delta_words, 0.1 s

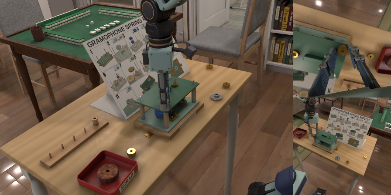R 9 484 751, 0 100 1, -12 1 -99, 33. Camera 611, -5 53 85, 100 10 0

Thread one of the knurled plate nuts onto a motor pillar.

R right 0 ccw 4 open 4
